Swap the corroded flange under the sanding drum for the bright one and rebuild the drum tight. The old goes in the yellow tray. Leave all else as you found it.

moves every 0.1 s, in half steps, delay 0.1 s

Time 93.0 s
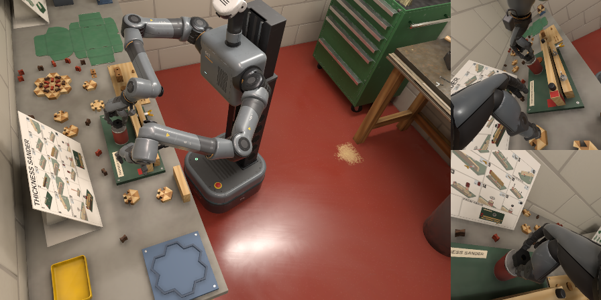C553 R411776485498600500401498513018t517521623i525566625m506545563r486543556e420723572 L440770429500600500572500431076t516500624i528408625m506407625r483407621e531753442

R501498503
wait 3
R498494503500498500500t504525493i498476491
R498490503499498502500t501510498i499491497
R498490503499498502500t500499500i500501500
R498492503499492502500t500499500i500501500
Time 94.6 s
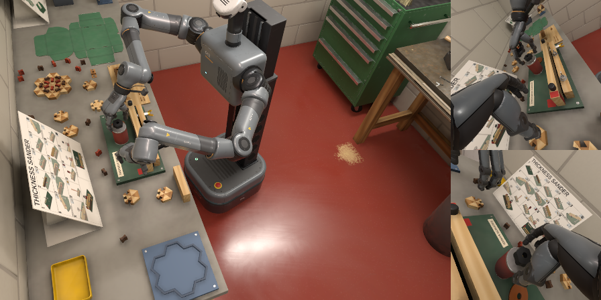C553 R411777484498600499448498415049t517503624i528592625m506543572r487540564e415725597 L440770429500600500572500431076t516500624i528408625m506407625r483407621e531753442

R497498498498412499500t500497500
R499498497500414500500m500500502
R499498497500414500500m500500501
R500500496498414499500
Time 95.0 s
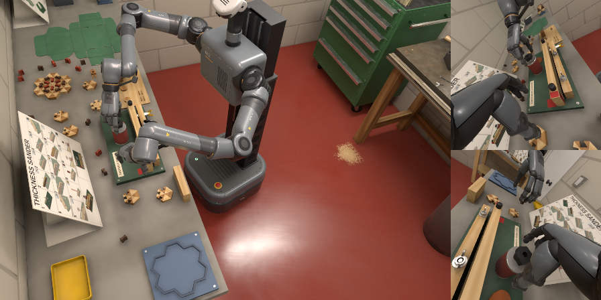C553 R411777484499600498511498401053t517499624i528593625m506544575r487540566e414728598 L440770429500600500572500431076t516500624i528408625m506407625r483407621e531753442

R494500503499438497500
R483500513501474498500
R485498514
R492498509
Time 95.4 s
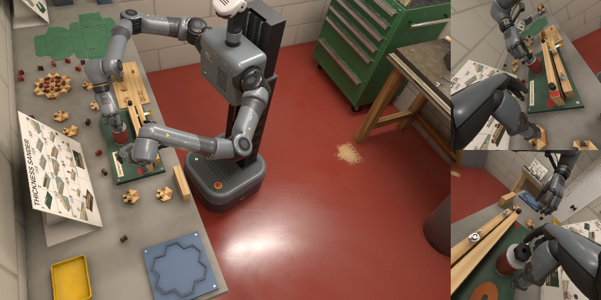C553 R408777486500600498538498408053t517499624i528593625m506544575r487540566e414732595 L440770429500600500573500431076t516500624i528408625m506407625r483407621e531753442

hold
hold
R477498508e501496503
R456496521e500498507
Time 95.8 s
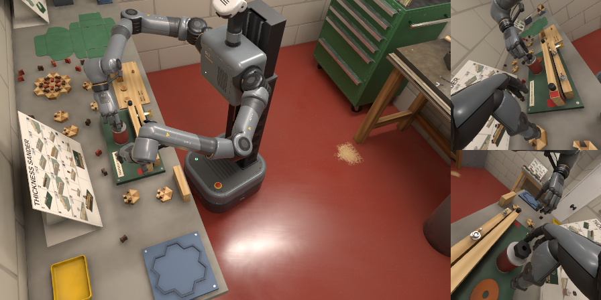C553 R406777487501600498538498407053t517499624i528593625m506544575r487540566e414732596 L440770429500600500573500431076t516500624i528408625m506407625r483407621e531753442

R457498531e500500516
R470500536i500497501
R483500541i499494501
R501500542500498500500i499493501
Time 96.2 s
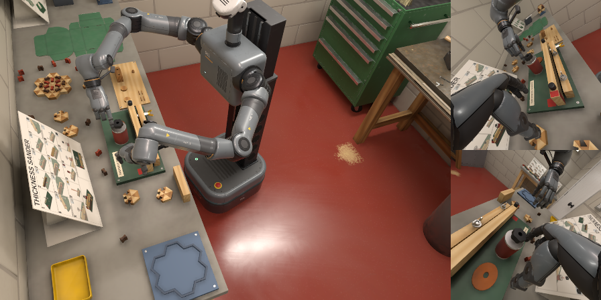C553 R399776493501600497537497407054t517499624i528596625m506544575r487540566e414732600 L439770429500600500573500431076t516500624i528408625m506407625r483407621e531753442

R516500540i499494501
R529500530i500497500
R537500517i500501500
R538500501i500502500
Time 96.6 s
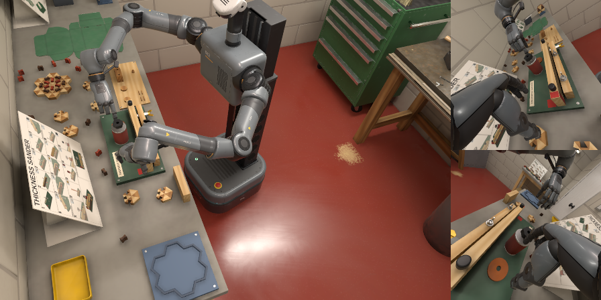C553 R404776500500600497538497407051t517499624i528590625m506544575r487540566e414731608 L440770430500600500572500431076t516500624i528408625m506407625r483407621e531753442

R535500488
R528500475i500504500
R517500463i500503499e497494468
R503500458
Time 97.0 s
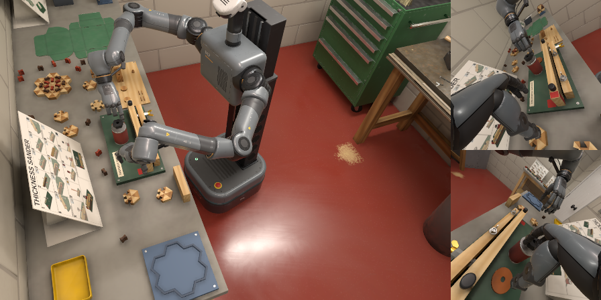C553 R410776496501600498539498408050t517499624i527588626m506544575r487540566e414731605 L440769430500600500572500431076t516500624i528408625m506407625r483407621e531753442

R484500460i501507499
R464500466i501508499
R452498479
R453500498i500498500
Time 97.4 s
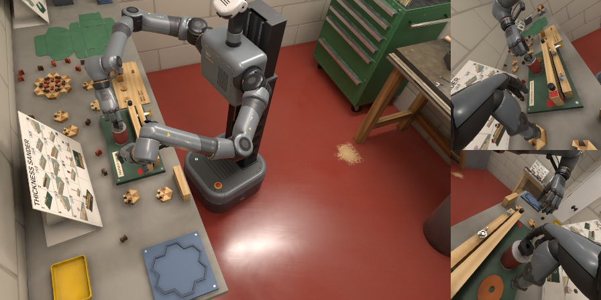C553 R406777489501600498539498408056t517499624i528599624m506544575r487540566e414732597 L440770429500600500573500431076t516500624i528408625m506407625r483407621e531753442

R459500518i499495501 L498498503
R467498529i499493501
R480500539i499490502
R496500546i499488502
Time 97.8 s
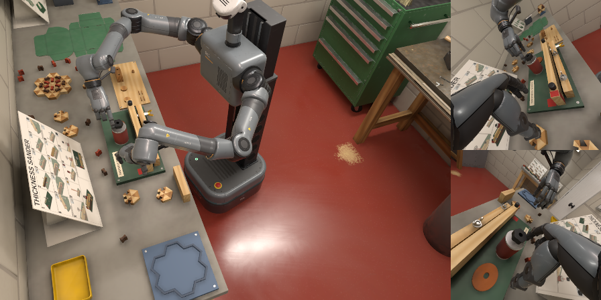C553 R399777493501600497537497407055t517500624i528599624m506544575r487540566e414733600 L439770429500600501573500431076t516500624i528408625m506407625r483407621e531753442

R516500544i499489502
R530498531e505488535
R534500513i500501500 L504500498
R535500499i500504500 L502502497
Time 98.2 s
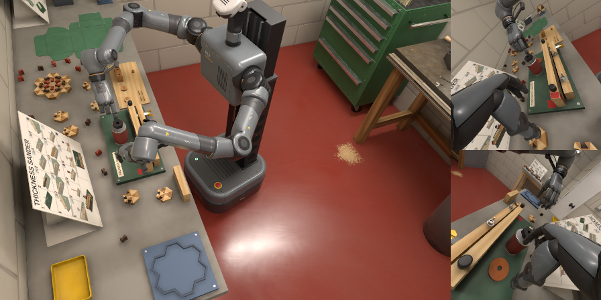C553 R404776500500600497538497407050t517500624i527589626m506544575r487540566e415731608 L439769430500600500572500431076t516500624i528408625m506407625r483407621e530753442

R533502487
R528500475i500504499
R518500464i500504499
R502498460
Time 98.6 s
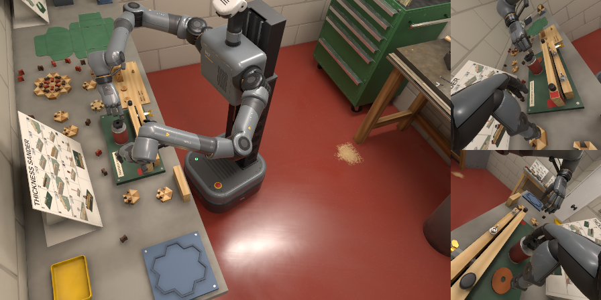C553 R410777496501600498538498408049t517499624i527587626m506544575r487540566e414731605 L440769430500600500572500431076t516500624i528408625m506407625r483407621e531753442

R484498460i501508499
R464498466i501508499
R454500480
R453502498
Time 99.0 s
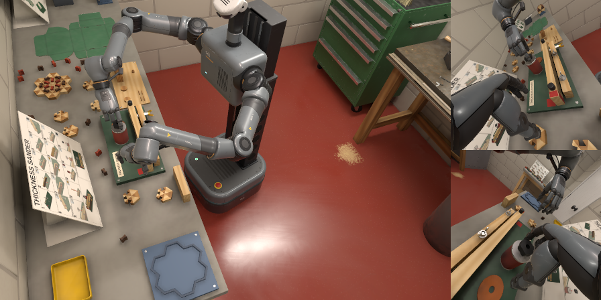C553 R406777488501600498539498408056t517499624i528599624m506544575r487540566e414732598 L440770429500600500573500431076t516500624i528408625m506407625r483407621e531753442

R458500517i500496501e501496505 L498498503
R466500531i499493501 L498498503
R480500539i499490502
R496500544i499488502
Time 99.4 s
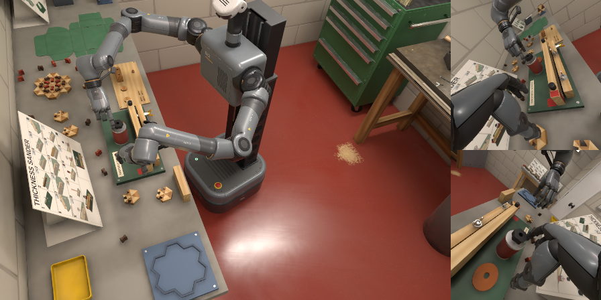C553 R399777493500600497537497407055t517500624i528599624m506544575r487540566e414732600 L439770429500600501573500431076t516500624i528408625m506407625r483407621e530753442

R516500544i499489502
R529498533
R535498516i500500499 L505500499
R537502500i500503500
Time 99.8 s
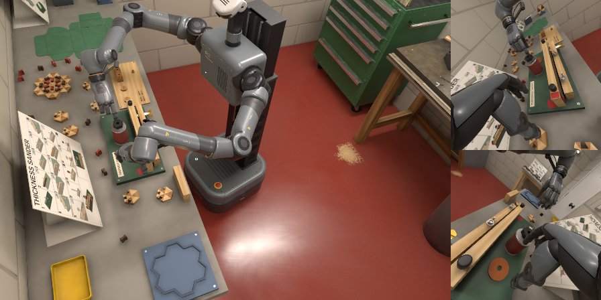C553 R404777500500600497538497407050t517500624i527589625m506544575r487540566e415731608 L439769430500600500572500431076t516500624i528408625m506407625r483407621e530753442

R533502487i500504500
R528500475 L500498500
R516500465 L500498500
R502500460i501505499
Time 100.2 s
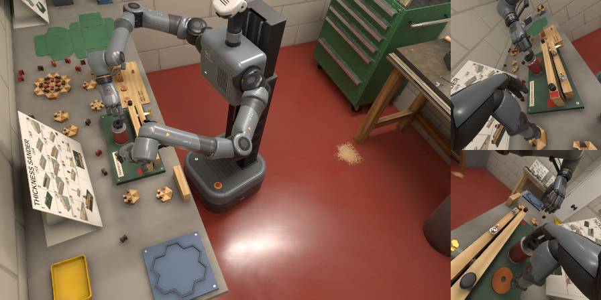C553 R410777496501600498539498408050t517499624i527588626m506544575r487540566e414732605 L440769430500600500572500431076t516500624i528408625m506407625r483407621e531753442

R485498459i501507499
R465498464i501508499e498500467
R452500479i500503499e500498477
R453502498i500498500
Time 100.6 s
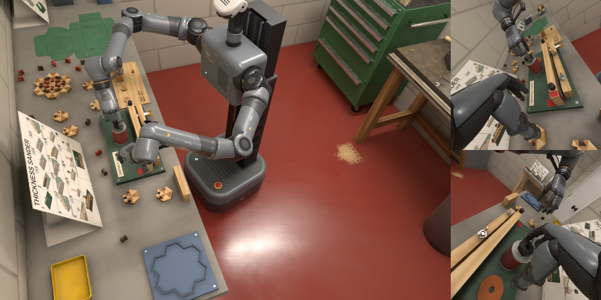C553 R406777488501600498539498408056t517499624i528599624m506544575r487540566e414732598 L440770429500600500573500431076t516500624i528408625m506407625r483407621e531753442

R459500518i500495500 L499498506
R466498531i499493501
R479498541i499490502
R495498545i499488502
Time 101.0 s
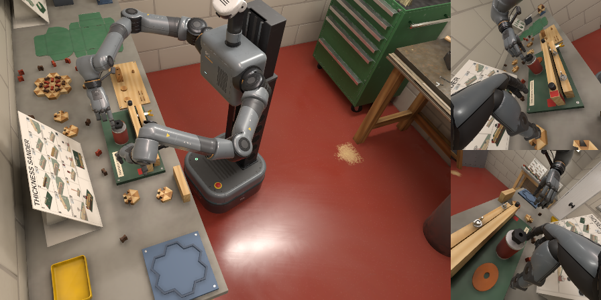C553 R399777493501600498537498407055t517500624i528599624m506544575r487540566e414733600 L439770429500600501573500431076t516500624i528408625m506407625r483407621e531753442

R514500543i499490502
R529500533i499495501 L502498501
R536500514i500501500 L502500497
R538500499i500503500e503490511
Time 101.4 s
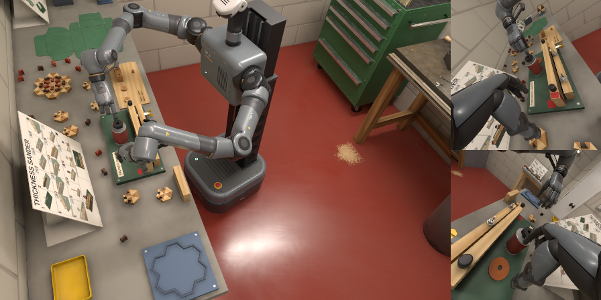C553 R404777500500600497538497407050t517500624i527589625m506544575r487540566e414732608 L439769430500600500572500431076t516500624i528408625m506407625r483407621e530753442

R533500487e500492496
R528498475i500503500e498496483 L503500499
R517500466i500503499e496500470
R502500460i501506499e496502463 L500500500
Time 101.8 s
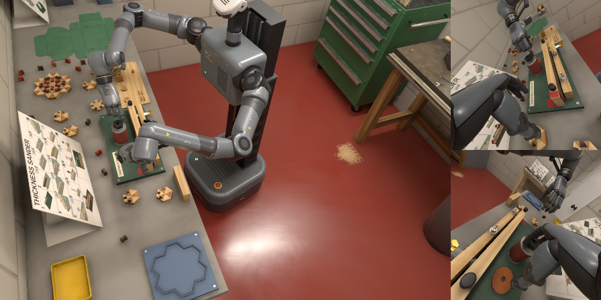C553 R410777496501600498538498408049t517499624i527587626m506544575r487540566e414731605 L440769430500600500572500431076t516500624i528408625m506407625r483407621e531753442

R485500459i501508499 L497502498
R467500465i501508499
R470500480
hold
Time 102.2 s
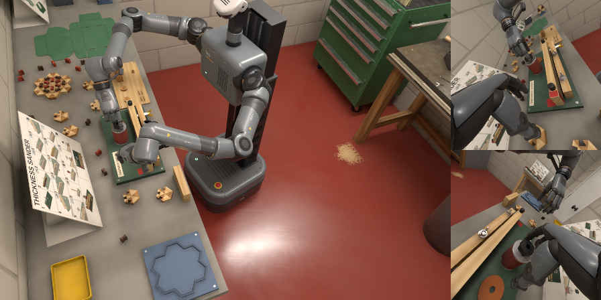C553 R407778489501600498539498408055t517499624i528598624m506544575r487540566e414732598 L440770429500600500573500431076t516500624i528408625m506407625r483407621e531753442

R495498504i500497500 L500498504
Ri499495501
R494500503i499493501
R478498501i499492501
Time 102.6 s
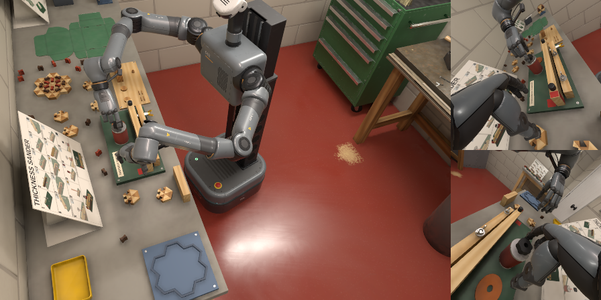C553 R407777489501600498538498408055t517500624i528599624m506544575r487540566e414732598 L440770429500600500573500431076t516500624i528408625m506407625r483407621e531753442

R465498505i499491501
R460500516i499490502
R466500531i499488502
R480498542i499487502
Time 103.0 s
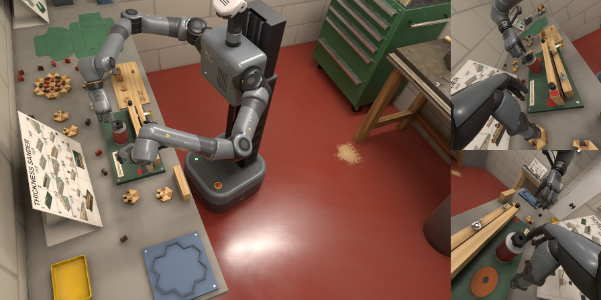C553 R400777491500600497538497407054t517500624i528597624m506544575r487540566e413733599 L439770429500600501573500431076t516500624i528408625m506407625r483407621e531753442

R496500546
R515500539i499494501
R527500529i500502500e505488535 L503498499
R533500515i501506500
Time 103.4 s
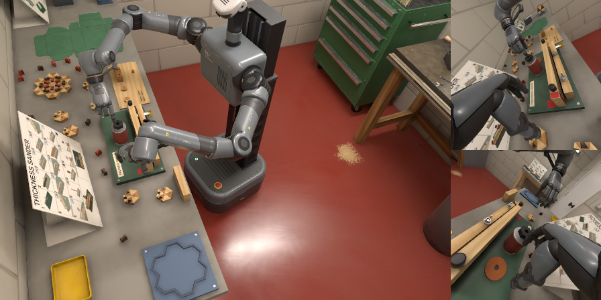C553 R402777499500600497538497407049t517500624i527586626m506544575r487540566e414732607 L439769430500600500572500431076t516500624i528408625m506407625r483407621e530753442

R537500500i501506499 L501500498
R536502486
R528500475
R517500466i500503500
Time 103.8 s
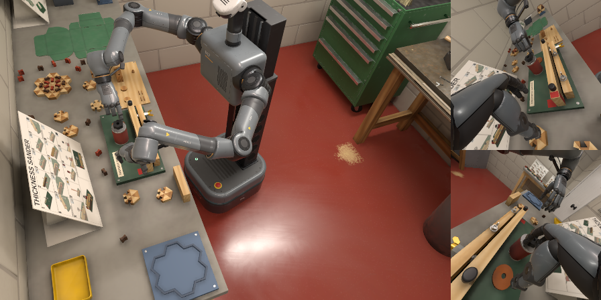C553 R409778498501600498538498408050t517499624i527588625m506544575r487540566e414731607 L440769430500600500572500431076t516500624i528408625m506407625r483407621e531753442

R502500460i501507499
R484500460i501508499
R464500466i501508499
R452498479
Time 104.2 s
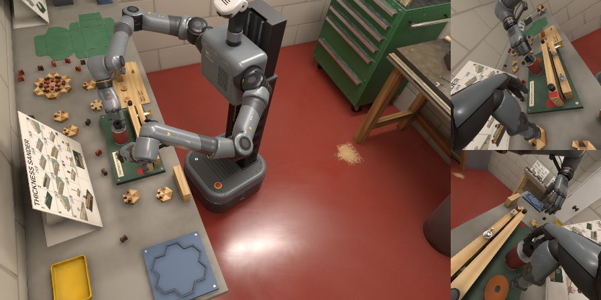C553 R408778490501600498539498408055t517499624i528598624m506544575r487540566e414733599 L440769429500600500573500431076t516500624i528408625m506407625r483407621e531753442

R453500498
R458500517i499495501 L497498505
R466500531i499493501e500496516
R480500539i499490502e503492532
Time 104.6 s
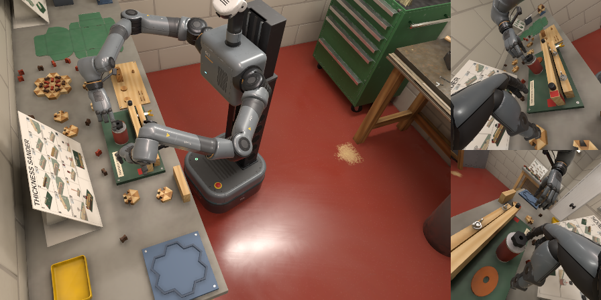C553 R400778491501600497538497408056t517500624i529601623m506544575r487540566e413733599 L439770429500600500573500431076t516500624i528408625m506407625r483407621e531753442

R497500545500500500500i499489502
R516500544i499490502
R529498533 L503498502
R536500514i500500499 L504500498
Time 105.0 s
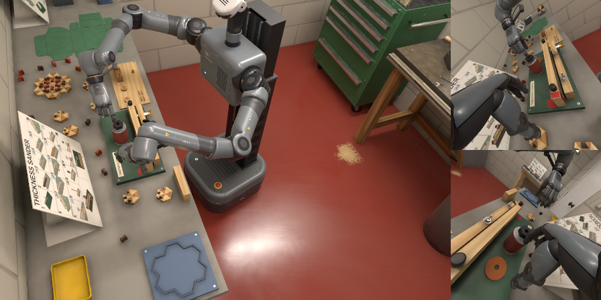C553 R402778500501600497537497407050t517500624i527589626m506544575r487540566e414732607 L439769430500600500572500431076t516500624i528408625m506407625r483407621e530753442

R538502499i500503499
R533502487
R529498478i500504500 L502500501
R524498486
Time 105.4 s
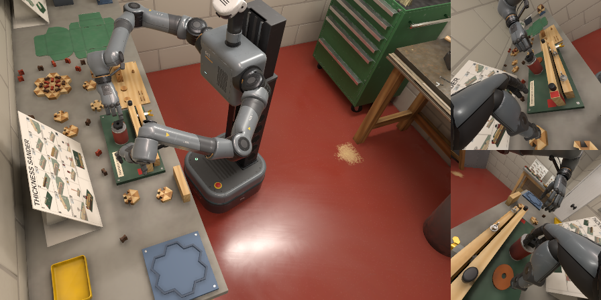C553 R409778498501600498538497407050t517500624i527589625m506544575r487540566e414732607 L440770430500600500572500431076t516500624i528408625m506407625r483407621e531753442

R522500494i500505500 L500500500
R513500477i500504500
R503500455i500501500e496498456
R483500449i500499500e496500447
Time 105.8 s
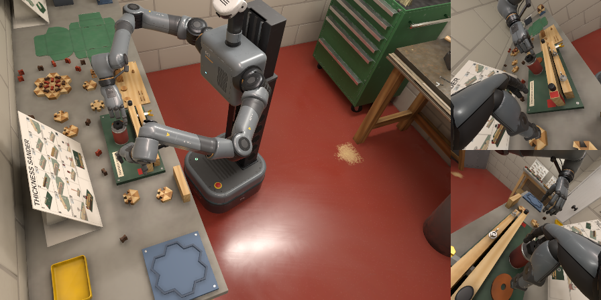C553 R412778492501600498538498407053t517499624i528595625m506544575r487540566e414731603 L440769430500600500573500431076t516500624i528408625m506407625r483407621e531753442

R469500454e499504451
R476500474
hold
hold
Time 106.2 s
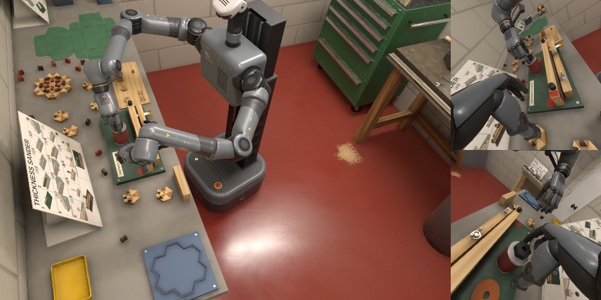C553 R408778486501600498538498407052t517499624i528593625m506544575r487540566e414732595 L440770429500600500573500431076t516500624i528408625m506407625r483407621e531753442

hold
R506500497500502500500t500502500i500498500
R509500492500504500500t500508500i499493500
R512500491500506500500t500511500i499489500
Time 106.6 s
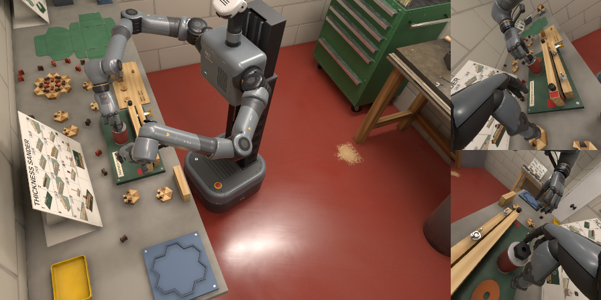C553 R409778485501600498536497407048t517502624i528591625m506544575r487540566e414732595 L440770429500600500572500431076t516500624i528408625m506407625r483407621e531753442

R513500494500506500500t500511500i499489500
R509498496t500510500i499489500
Rt500509500i499489500
Rt500508500i499488500
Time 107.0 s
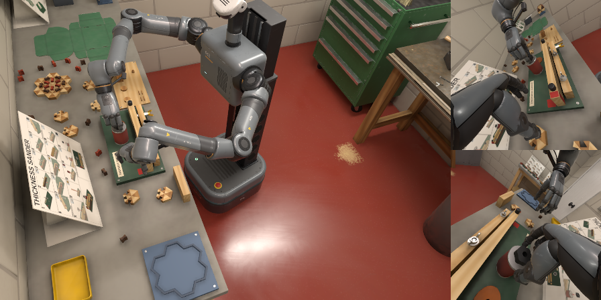C553 R411777484501600498534498406028t517515624i526576625m506544575r487540566e414731595 L440770430500600500572500431076t516500624i528408625m506407625r483407621e531753442

Rt500507500i499493500
Rt500508500i500500499
Rt500510500
Rt500502499i499491498
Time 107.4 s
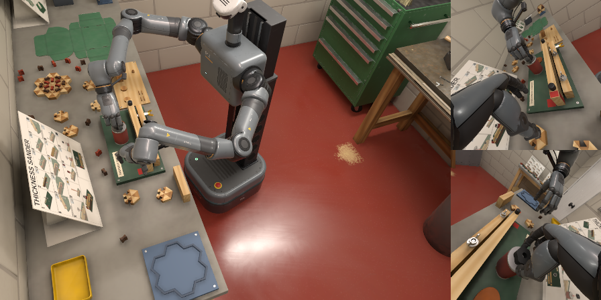C553 R411778484501600498534497406018t517525624i526575625m506544575r487540566e414731595 L440770429500600500573500431076t516500624i528408625m506407625r483407621e531753442

R499500502500506500500t501513496i498476495m500500498r500501498
R499500502500536500500t503527489i497462486m500500497r500500497
R497500505500568500500t504536484i496457480m500500497r500500497
R496500507500584500500t506537484i497460481m500500497r500500497
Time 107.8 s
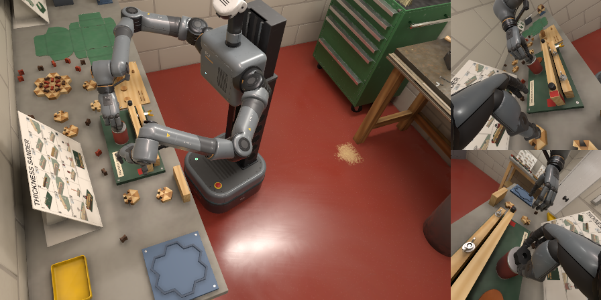C553 R411778484500600498509498400015t514526623i526570625m506544572r487540564e414728599 L440770429500600500573500431076t516500624i528408625m506407625r483407621e531753442

R496500507500586500500t508537484i496459480m500500497r500500497
R493500508500588500500m500500497r500500497
R493500508500592500500t510536484i496458479m500500497r500500497 L497500501
R495500509500596500500e502490460
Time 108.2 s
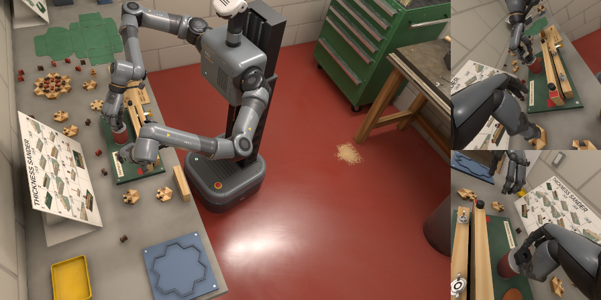C553 R412778484500600498446498416014t513527623i526571625m506544568r487540560e415725598 L440770429500600500573500431076t516500624i528408625m506407625r483407621e531753442

R495500509500596500500m500500497r500501497e505486443
R495500509501586503500
R495500509501570503500t509537484m500500497
R495498509502560501500m500501498r500501499
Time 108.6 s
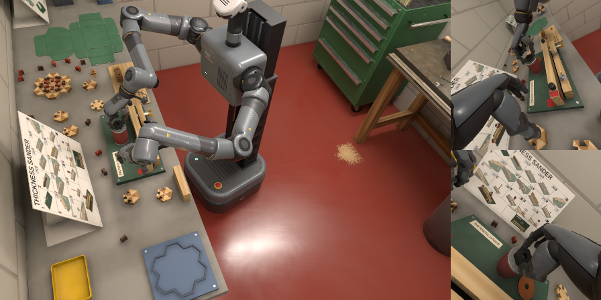C553 R412778484498600498408497462014t514526623i526570625m506544565r487541557e416724586 L440770429500600501573500431076t516500624i528408625m506407625r483407621e531753442

R494500510503558499500
R494500510502558501500e514494452
R496500511502558501500e515494453
R496500511500558500500e516498452
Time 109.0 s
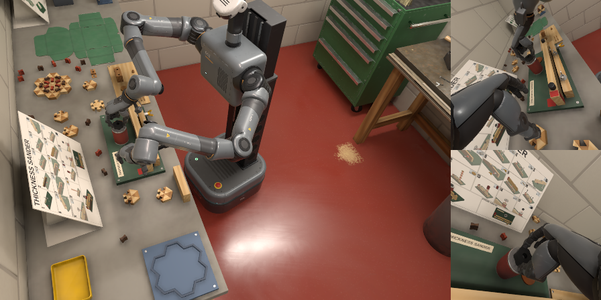C553 R412778484498600499400498502015t513526623i526570625m506545564r487542557e419723575 L440770429500600501573500431076t516500624i528408625m506407625r483407621e531753442

R497500510501558498500e523484453 L500498504
R498500511503548499500t512537484r500501500e524478458 L500498504
R497500512502534501500e519482472
R497500512502526501500e513488482
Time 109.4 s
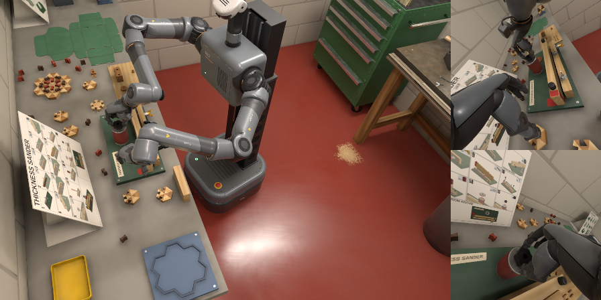C553 R412778484498600500406498534015t511526623i526569625m506545564r486543557e424720566 L440770429500600501573500431076t516500624i528408625m506407625r483407621e531753442

R499500513502524501500e512488484
R500500512503522499500e513486485
R500500512501522498500t515539484i497461480e512488486
R500500512500522500500e512488486
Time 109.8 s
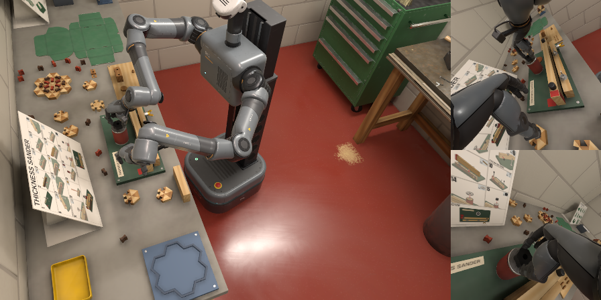C553 R412778484498600500411498546015t510525623i525568625m506545564r486543557e427717563 L440770429500600501572500431076t516500624i528408625m506407625r483407621e531753442

R502500513502522501500e513490485
R500498504500500500500t517539483
hold
R501498505
